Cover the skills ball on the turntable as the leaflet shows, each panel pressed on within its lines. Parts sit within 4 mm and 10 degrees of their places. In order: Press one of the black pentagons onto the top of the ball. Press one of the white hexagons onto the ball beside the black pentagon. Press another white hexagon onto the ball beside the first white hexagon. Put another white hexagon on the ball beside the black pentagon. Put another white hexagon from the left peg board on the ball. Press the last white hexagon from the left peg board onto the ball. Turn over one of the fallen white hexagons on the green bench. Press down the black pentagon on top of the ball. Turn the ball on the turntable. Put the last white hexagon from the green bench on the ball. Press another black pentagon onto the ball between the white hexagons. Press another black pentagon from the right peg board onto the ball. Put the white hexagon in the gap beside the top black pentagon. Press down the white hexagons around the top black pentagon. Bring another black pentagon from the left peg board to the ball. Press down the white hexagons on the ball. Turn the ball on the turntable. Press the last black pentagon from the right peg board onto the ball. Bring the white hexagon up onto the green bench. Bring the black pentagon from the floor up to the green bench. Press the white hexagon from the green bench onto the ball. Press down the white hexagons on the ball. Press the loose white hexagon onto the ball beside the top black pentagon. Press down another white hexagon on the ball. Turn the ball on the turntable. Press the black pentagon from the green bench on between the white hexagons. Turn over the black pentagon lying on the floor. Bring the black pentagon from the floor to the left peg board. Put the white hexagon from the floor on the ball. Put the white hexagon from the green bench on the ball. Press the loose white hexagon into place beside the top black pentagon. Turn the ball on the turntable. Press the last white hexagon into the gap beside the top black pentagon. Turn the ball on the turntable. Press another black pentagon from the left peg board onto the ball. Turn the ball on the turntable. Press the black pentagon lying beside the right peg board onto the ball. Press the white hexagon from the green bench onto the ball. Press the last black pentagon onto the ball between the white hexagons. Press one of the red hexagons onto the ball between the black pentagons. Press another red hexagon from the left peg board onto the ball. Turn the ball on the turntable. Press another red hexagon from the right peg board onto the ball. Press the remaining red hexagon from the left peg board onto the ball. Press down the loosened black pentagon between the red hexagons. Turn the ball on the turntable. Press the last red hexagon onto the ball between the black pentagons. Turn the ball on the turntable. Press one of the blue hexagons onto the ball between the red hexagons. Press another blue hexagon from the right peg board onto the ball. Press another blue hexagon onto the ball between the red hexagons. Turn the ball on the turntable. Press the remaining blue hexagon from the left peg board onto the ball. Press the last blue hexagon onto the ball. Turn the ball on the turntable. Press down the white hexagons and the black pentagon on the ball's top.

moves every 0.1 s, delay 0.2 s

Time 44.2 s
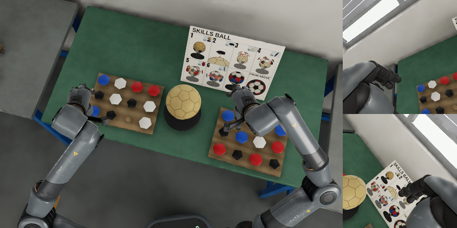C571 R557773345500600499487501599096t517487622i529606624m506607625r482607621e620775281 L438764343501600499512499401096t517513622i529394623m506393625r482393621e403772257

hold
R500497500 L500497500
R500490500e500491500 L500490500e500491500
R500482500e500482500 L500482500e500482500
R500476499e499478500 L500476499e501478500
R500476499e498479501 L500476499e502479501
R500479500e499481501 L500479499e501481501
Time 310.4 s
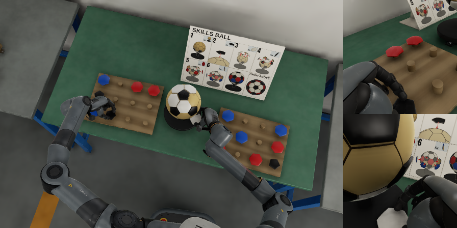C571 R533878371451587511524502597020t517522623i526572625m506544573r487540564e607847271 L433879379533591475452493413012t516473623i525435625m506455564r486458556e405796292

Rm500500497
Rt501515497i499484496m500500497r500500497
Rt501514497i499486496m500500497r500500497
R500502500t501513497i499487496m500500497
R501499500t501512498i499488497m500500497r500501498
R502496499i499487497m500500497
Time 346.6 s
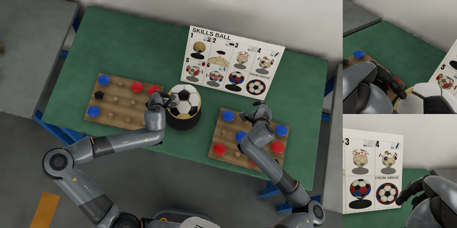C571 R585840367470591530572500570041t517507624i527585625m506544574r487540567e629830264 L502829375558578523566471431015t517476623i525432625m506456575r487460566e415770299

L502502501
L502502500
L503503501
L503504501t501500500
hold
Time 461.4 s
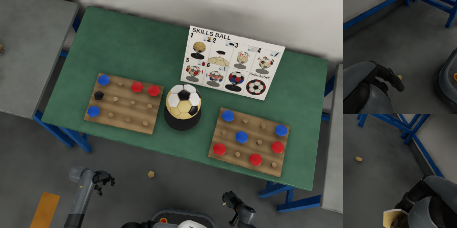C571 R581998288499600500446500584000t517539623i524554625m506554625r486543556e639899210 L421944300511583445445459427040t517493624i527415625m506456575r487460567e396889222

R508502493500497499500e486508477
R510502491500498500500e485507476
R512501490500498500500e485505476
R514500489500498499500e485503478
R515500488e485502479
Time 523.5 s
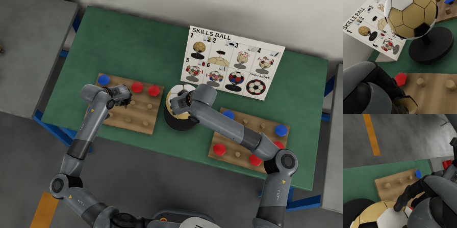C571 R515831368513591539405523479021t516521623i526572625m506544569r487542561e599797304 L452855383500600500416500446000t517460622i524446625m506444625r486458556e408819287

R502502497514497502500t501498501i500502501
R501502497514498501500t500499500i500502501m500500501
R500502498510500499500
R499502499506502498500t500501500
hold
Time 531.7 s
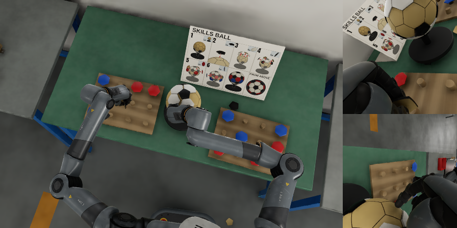C571 R511833366514574565406531486035t518511624i527580625m506544575r487541566e604801301 L452855383500600500416500446000t517461623i524447625m506444625r486458556e408819287

R500500500
Rt499502500
R499501500501500499500
R498501500501501499500
R498501500501501499500t499502500
R498501499501501499500t500503500
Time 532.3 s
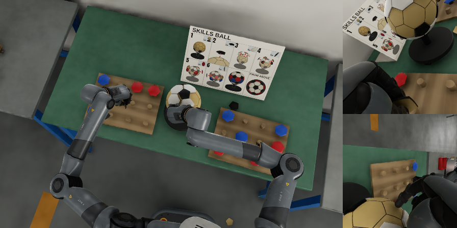C571 R512833367515574566406532486036t517510624i527580625m506544575r487541566e604802301 L453855383500600500416500446000t517461623i524447625m506444625r486458556e408819287

R498501499501501499500
R498501500501501499500t500504500
R498502500501502498500
R498502499t500504500
R498501500501500499500
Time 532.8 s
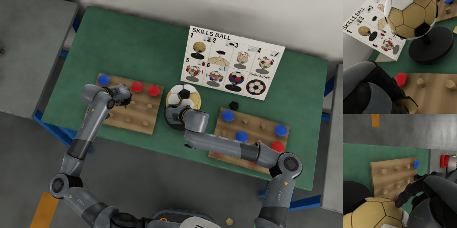C571 R511833366519572567407534489035t516511624i527580625m506544575r487541566e603801302 L453855383500600500416500446000t517461623i524447625m506444625r486458556e408819287

Rt501504500
hold
hold
R500499499t501504500
R501497497
R501495496
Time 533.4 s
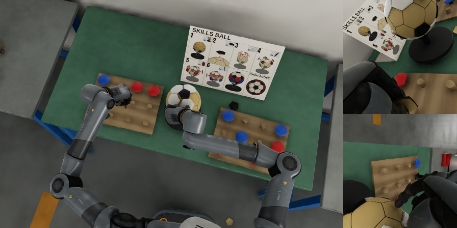C571 R510833366520571568407536490034t517511624i527580625m506544575r487541566e602801302 L453855383500600500416500446000t517461623i524447625m506444625r486458556e408819287

R502494497499500501500t500503500i500497500
R504493499494499501500t500504500i500495500
R506493501489497501500
R507493503488496502500i500497500
R507493504487496502500t500509499i499491499m500500498r500500498
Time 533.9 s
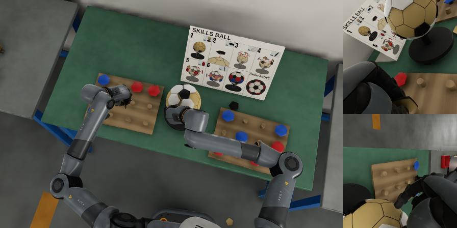C571 R512831365518575564407534487027t517517624i526577625m506544575r487541566e603800302 L452855383500600500416500446000t517461623i524447625m506444625r486458556e408819287

R507494504487496501500t500501500i500497500m500499500r500499500
R507494504487496502500t499499500i500501500m500500501
R507495505487496502500m500500501
R507496506487496502500r500500501
R506498506487496501500t500499500
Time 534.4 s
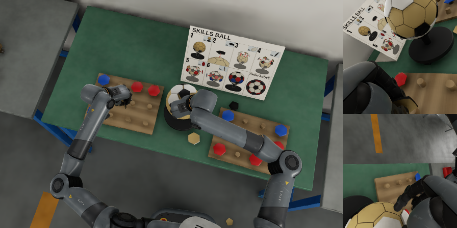C571 R515828367511589545407526472022t517520623i526573625m506544575r487540566e601797303 L452855383500600500416500446000t517461623i524447625m506444625r486458556e408819287

R506498506487496501500
R505498506487496502500
R505499506488496502500
R504499504
R502499501498499500500
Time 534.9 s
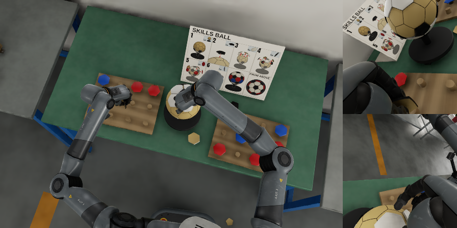C571 R518827369505597522410514460024t517519624i526574625m506544575r487540567e594795306 L452855383500600500416500446000t517461623i524447625m506444625r486458556e408819287

hold
hold
R499503500500501500500
R498506501500502499500
R498506502
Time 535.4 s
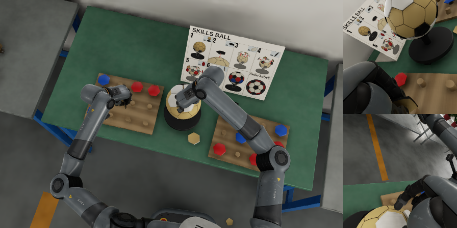C571 R519827370505598518410512458024t517519624i526574625m506544575r487540567e591794307 L452855383500600500416500446000t517461623i524447625m506444625r486458556e408819287

R499504502
R500503502
R500502501
R500502501
hold
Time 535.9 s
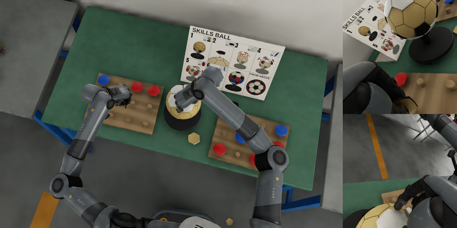C571 R518829371506598518410513459024t517519623i526574625m506544575r487540567e590795307 L452855383500600500416500446000t517461623i524447625m506444625r486458556e408819287

hold
R500501500501500499500t500499500
R500502501t500502500i500497500
R500502501501500499500t500503500
R500501500t500511498i499490498m500500497r500501498
Rt501518497i499483496r500500497
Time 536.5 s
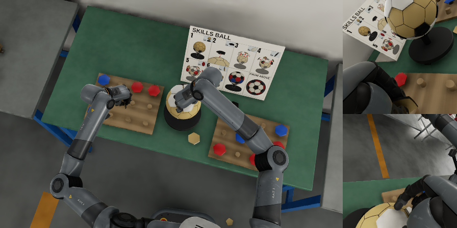C571 R518830371507598519410514459024t517519623i526574625m506544575r487540567e589795307 L452855383500600500416500446000t517461623i524447625m506444625r486458556e408819287

Rt501519496i498483495m500500497
Rm500500497r500500497
Rm500500497r500500497
Rm500500497r500500497
Rm500500497r500500497
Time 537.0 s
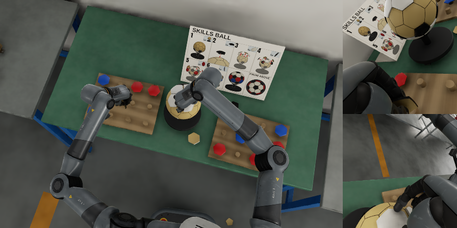C571 R518830371507598520410515460020t517521624i526571625m506544571r487540564e590795307 L453855383500600500416500446000t517461623i524447625m506444625r486458556e408819287

hold
Ri499484496m500500497r500501497
R500500500
Rm500500497r500501498
hold
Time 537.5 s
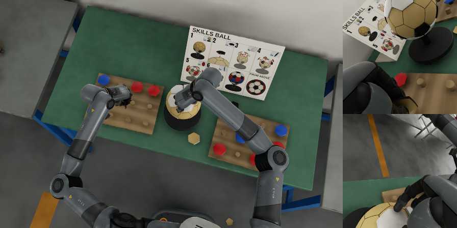C571 R518830371508598520410515460020t517521624i526571625m506544567r487541559e590795307 L453855383500600500416500446000t517461623i524447625m506444625r486458556e408819287

Rt501516496i499486496m500501498r500501499
Rt501515497i499487497r500501499
Rt501514497i499488497r500501499
hold
hold
Ri499489497
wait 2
R500499500
R500499499
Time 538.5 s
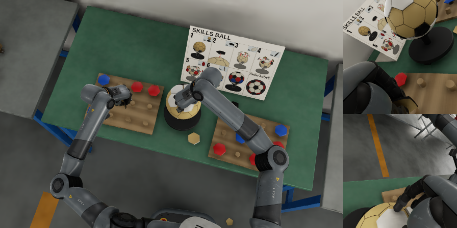C571 R518830371507598520410515460021t517521623i526571625m506545563r486543556e590795307 L452855383500600500416500446000t517461623i524447625m506444625r486458556e408819287

Rt501512498
Rt502507499i500494499
Rt502506499i500495499
Rm500500501r500500501
hold
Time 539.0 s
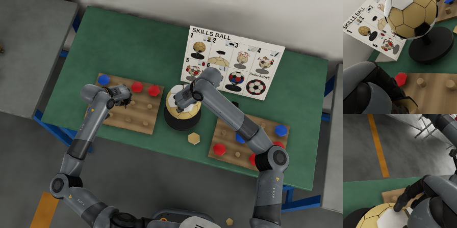C571 R518829370507598520410515459020t515521623i526571625m506545563r486543556e590795307 L452855383500600500416500446000t517461623i524447625m506444625r486458556e408819287

R500498499
R501497498t501507499
R501496498i499494499
R500496497500501500500m500500499
R497496497501503499500r500500499e503493500
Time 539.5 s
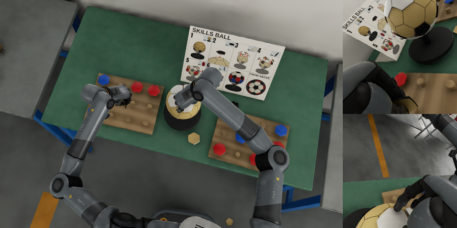C571 R519829370507598520410515459020t516521623i526571625m506545564r486543557e590795307 L452855383500600500416500446000t517461623i524447625m506444625r486458556e408819287

R494496497503505498500e503494500
R493496497504505498500
R493497498504506498500
R493497498503506498500
R493497498503506498500
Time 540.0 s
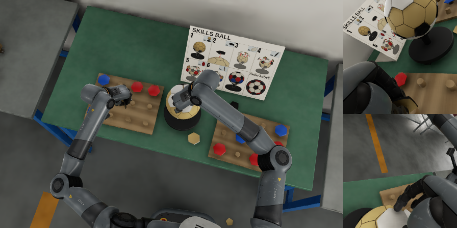C571 R517827369511597523408519466020t516522623i526572625m506545563r486543556e592793307 L452855383500600500416500446000t517461623i524447625m506444625r486458556e408819287

R496498498
R499499499
hold
R500500500
R500501500501500500500t501506499m500500501r500500501
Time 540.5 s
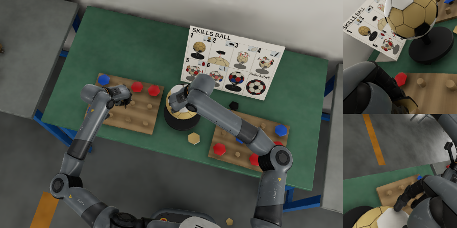C571 R514826368516595526406522474020t516522623i526572625m506545563r486543556e592792307 L452855383500600500416500446000t517461623i524447625m506444625r486458556e408819287

R501504499502501499500
R503507498502501499500
R504508498502501500500
R504508500502501500500 Lt501492498
R502506502
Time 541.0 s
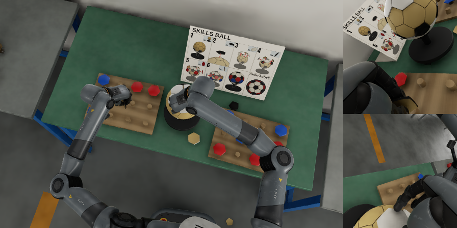C571 R515828368517595528406524475020t516522623i526572625m506545564r486543557e593793306 L452855383500600500416500446000t517461623i524447625m506444625r486458556e408819287

R500504502
R499503502
R500502501
R500501501
R501501501
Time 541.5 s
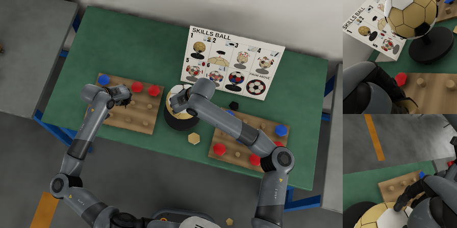C571 R515830369517594529406524476020t516522623i526571625m506545564r486543557e594794306 L452855383500600500416500446000t517461623i524447625m506444625r486458556e408819287

hold
Ri499495499
Rt501507499i499493498
Rt501509499i499491498
R500501501501500500500
R501502501502500501500t501507499i499493499m500499502r500499502
R501502500504499502500t501502500i500498500m500499507r500498506
R502502500508497504500t501498500i500501500m500499508r500498508
R503503499512496505500m500499508r500498507
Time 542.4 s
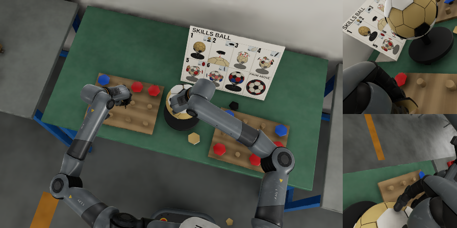C571 R516830369516594531406524477020t516522624i526572625m506545565r487542558e595795306 L452855383500600500416500446000t517461623i524447625m506444625r486458556e408819287

R503503498514495506500t500497500i500502500m500500505r500500504
R503503498514495506500r500500502
R502503499513495506500t500498500
R502503499512496505500e518508489
R501503499508498503500t500501500
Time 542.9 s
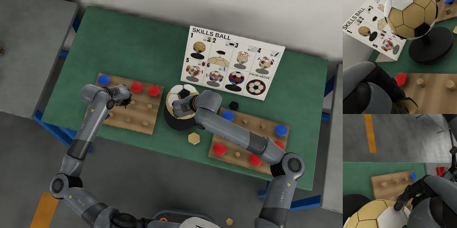C571 R516831368505586551406520474022t517519624i526573625m506543575r487540566e605800301 L452855383500600500416500446000t517461623i524447625m506444625r486458556e408819287

R501502501503499501500t500501500
R500502501
hold
hold
R501503502
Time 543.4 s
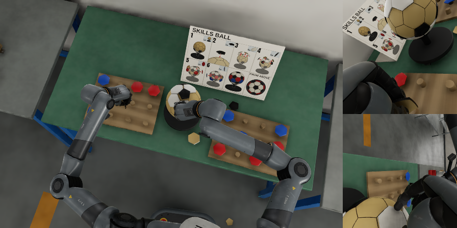C571 R516831368498580560406519473023t517519624i526573625m506544575r487540567e610802298 L452855383500600500416500446000t517461623i524447625m506444625r486458556e408819287

R500503502501500500500 Lt502491497i500505498
R500504502
R501504503
R501505504i500501501
hold
hold
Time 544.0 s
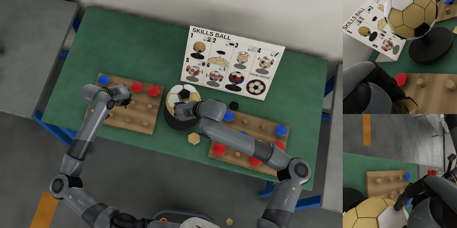C571 R516831368498579561406518472023t517519624i526573625m506544575r487540567e610803298 L452855383500600500416500446000t517460623i524446625m506444625r486458556e408819287

hold
hold
R501506505
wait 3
R501504503t500501500
R501502501
R501500500i500502500
R501498499
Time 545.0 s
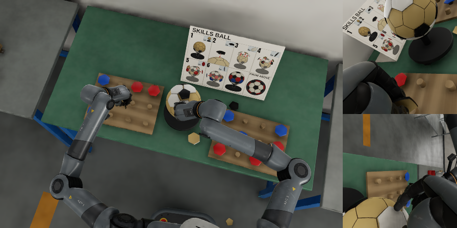C571 R516831367497579561406518472023t517519624i526573625m506544575r487540567e610803298 L452855383500600500416500446000t517460623i524446625m506444625r486458556e408819287

Ri500501500
R500499499
Ri500499500
hold
R500500500499500500500i500499500
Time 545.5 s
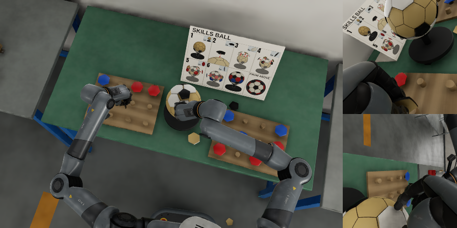C571 R517830367498579561406519473023t517520624i526575625m506544575r487540567e611802298 L452855383500600500416500446000t517460623i524446625m506444625r486458556e408819287

R500500500493501500500
R501499500487502499500
R500497501485502499500
R499496503485502499500
R498497504484502499500
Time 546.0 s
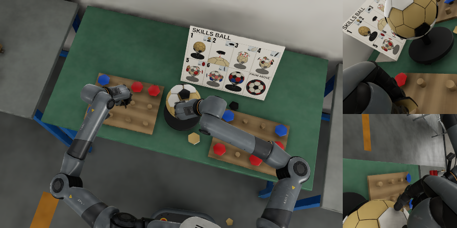C571 R517830367499585553405517472022t517520624i526573625m506544575r487540567e609801299 L453855383500600500416500446000t517460623i524446625m506444625r486458556e408819287

R498498505485502500500
R498499504491501500500
R499501501
R500501500
Rt500499500
